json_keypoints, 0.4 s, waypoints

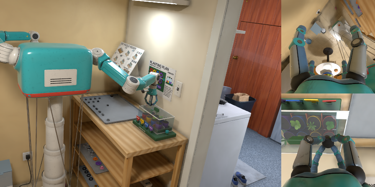R -130 -689 178, -1 0 -100, 73 -69 -1, 26, tips 0 -19 122, 19 0 122, 0 20 122, -20 0 122. L 415 51 365, 0 0 -100, 0 -100 0, 126, tips 0 73 123, 73 0 123, 0 -73 123, -73 0 123. Base. Camera -1593 418 872, 78 -54 -32, -53 -84 12
{"right": {"points": [-128.5, -689.3, 298.1, -146.3, -673.1, 178.3, -112.9, -704.7, 178.0], "thumb": [0.0, -19.3, 122.4], "index": [19.1, 0.0, 122.5], "middle": [0.0, 20.1, 122.4], "ring": [-20.3, 0.0, 122.1]}, "left": {"points": [415.1, 50.7, 485.4, 414.8, -22.5, 365.4, 414.7, 123.6, 365.3], "thumb": [0.0, 72.7, 123.1], "index": [72.8, 0.0, 123.1], "middle": [0.0, -72.8, 123.1], "ring": [-72.8, 0.0, 123.1]}, "base": [0.0, 0.0, 0.000]}

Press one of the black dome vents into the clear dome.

{"right": {"points": [-131.1, -687.8, 295.7, -142.7, -677.9, 175.6, -119.9, -699.4, 175.8], "thumb": [0.0, -7.9, 117.0], "index": [1.7, 0.0, 114.1], "middle": [0.0, 2.4, 113.9], "ring": [-3.3, 0.0, 113.9]}, "left": {"points": [415.0, 51.0, 485.5, 414.5, -22.2, 365.6, 414.4, 123.9, 365.4]}, "base": [0.2, 0.0, 0.000]}
